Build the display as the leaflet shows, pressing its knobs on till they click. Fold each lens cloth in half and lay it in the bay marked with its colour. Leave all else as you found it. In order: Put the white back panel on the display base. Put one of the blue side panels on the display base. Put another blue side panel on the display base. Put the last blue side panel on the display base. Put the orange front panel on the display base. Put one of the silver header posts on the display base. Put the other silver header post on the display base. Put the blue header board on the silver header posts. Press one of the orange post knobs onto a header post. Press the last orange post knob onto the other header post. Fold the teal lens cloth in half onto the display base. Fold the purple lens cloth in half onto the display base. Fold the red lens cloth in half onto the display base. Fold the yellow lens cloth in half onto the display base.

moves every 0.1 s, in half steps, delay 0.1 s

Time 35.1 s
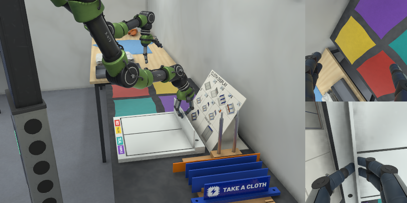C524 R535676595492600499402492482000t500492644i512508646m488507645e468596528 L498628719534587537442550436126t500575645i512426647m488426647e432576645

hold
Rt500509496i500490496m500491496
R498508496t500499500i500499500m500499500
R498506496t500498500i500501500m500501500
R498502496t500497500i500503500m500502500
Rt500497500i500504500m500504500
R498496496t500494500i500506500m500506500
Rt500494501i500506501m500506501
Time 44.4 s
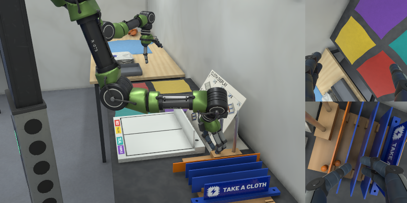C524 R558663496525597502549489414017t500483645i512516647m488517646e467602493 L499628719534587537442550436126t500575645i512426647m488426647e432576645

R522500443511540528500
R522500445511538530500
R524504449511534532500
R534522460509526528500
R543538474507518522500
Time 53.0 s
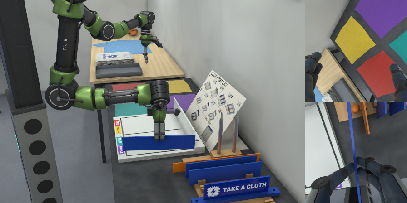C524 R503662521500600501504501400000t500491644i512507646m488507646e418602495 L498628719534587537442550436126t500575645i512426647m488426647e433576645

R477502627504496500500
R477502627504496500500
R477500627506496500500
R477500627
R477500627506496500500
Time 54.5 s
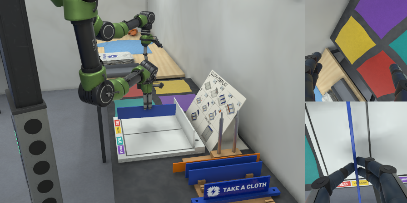C524 R489664600499600505512505401000t500491644i512507646m488507646e447605506 L498628719534587537442550436126t500575645i512426647m488426647e433576645

R481510623504496500500
R485522619504496500500
R494540600504496500500
R501556578504496500500
R508558554
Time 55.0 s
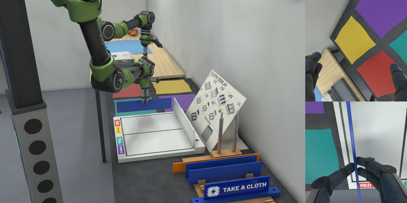C524 R485668626499600506515506401000t500491644i512507646m488507646e454600527 L498628719534587537442550436126t500575645i512426647m488426647e432576645

R507550534
R507530516502498500500
hold
hold
hold
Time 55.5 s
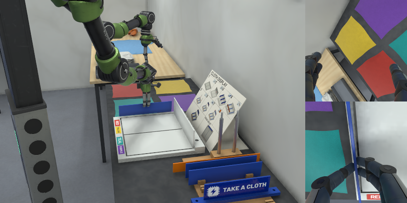C524 R487678634499600507517507402000t500491644i512507646m488507646e458595537 L498628719534587537442550436126t500575645i512426647m488426647e432577644

R500498498
hold
hold
Rt500519491i500479489m500482491
R500498498496502500500
R502498498492502498500
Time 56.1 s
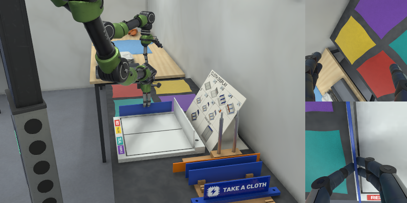C524 R487678634499600507517507402000t500491644i512507646m488507646e459595537 L498628719534587537442550436126t500575645i512426647m488426647e432576644

R504498498490502498500
R506500498488502497500
R508500498488502497500
R506500498486502497500
R506498498488502497500
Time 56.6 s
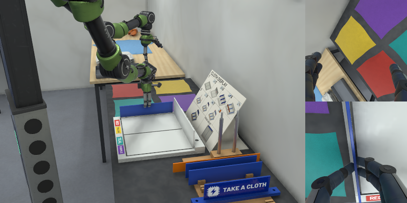C524 R488679634501600499516499401000t500491645i512506646m488507646e460593541 L498628719534587537442550436126t500575645i512426647m488426647e432576644

R504498498490500498500
R504498498492500498500
hold
hold
hold
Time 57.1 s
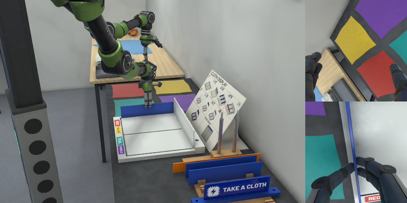C524 R489679634502600493515492401000t500491645i512506646m488507646e461590546 L498628719534587537442550436126t500575645i512426647m488426647e432576644

hold
hold
hold
R500498494
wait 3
R500498496
hold
R498500496
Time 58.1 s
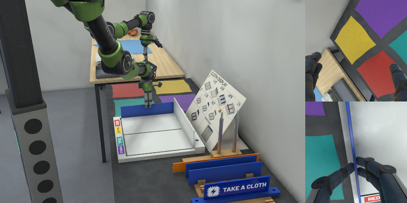C524 R489679634502600492515492401000t500491645i512506646m488507646e461590545 L498628719534587537442550436126t500575645i512426647m488426647e432576644

R498502496498502500500
R498506496
R498506498
R498508498
R498508496
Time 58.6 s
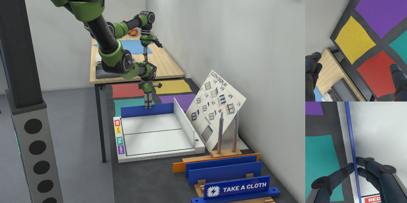C524 R489680634502600491514491401000t500491645i512506646m488507646e461589546 L498628719534587537442550436126t500575645i512426647m488426647e432576644

R500510496
R500510496
R500508496
R498506496
R498504496
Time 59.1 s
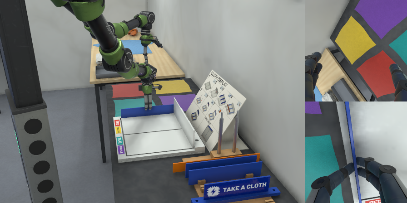C524 R489683634502600491514491401000t500491645i512506646m488507646e462588548 L498628719534587537442550436126t500575645i512426647m488426647e432576644

R498506496
hold
hold
hold
Rt500515493i500484491m500486493
Rt500505498i500494497m500495498
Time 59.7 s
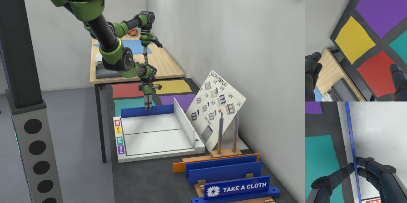C524 R489683634502600492514492401000t500491645i512506646m488507646e462588549 L498628719534587537442550436126t500575645i512426647m488426647e432576645

Rt500499500i500501500m500501500
R500504494t500498500i500502500m500502500
Rt500497500i500503500m500503500
Rt500496500i500504500m500504500
Rt500492500i500509500m500507500
Rt500495500i500507500
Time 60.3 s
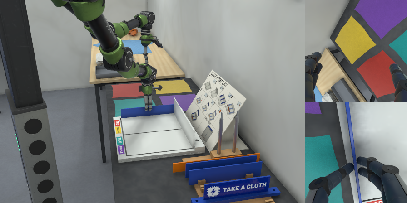C524 R490684634502600491514491401007t500486645i512511646m488511646e462587549 L499628719534587537442550436126t500575645i512426647m488426647e432576644

hold
hold
Rt500500501
R498496496
hold
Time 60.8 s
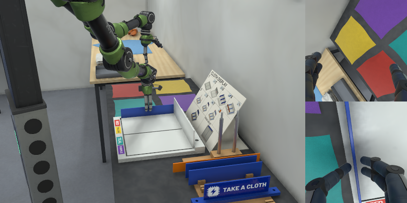C524 R489683634502600491514491401017t500482645i512517646m488516646e462588549 L498628719534587537442550436126t500575645i512426647m488426647e432577644

R498494496
hold
hold
hold
R500480496
R500460494
